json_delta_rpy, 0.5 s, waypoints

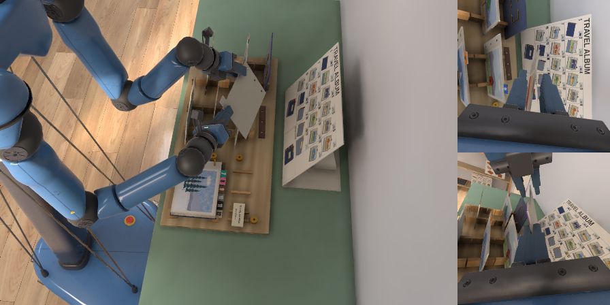R 510 103 289, 40 91 -15, 81 -26 53, 2. L 539 241 312, 59 38 -71, 81 -26 53, 24. Base. Camera 545 -805 1399, -2 57 -82, 100 4 0

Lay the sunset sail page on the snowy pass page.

{"right": {"position": {"x": -26.7, "y": -91.0, "z": 0.0}, "rotation": {"roll": 0.2, "pitch": 0.0, "yaw": -0.1}, "grip": 0.00}, "left": {"position": {"x": -12.2, "y": 59.6, "z": 10.0}, "rotation": {"roll": 0.0, "pitch": 0.1, "yaw": 0.1}}, "base": {"forward": 0.5, "left": 0.1, "turn_left": 0.0}}
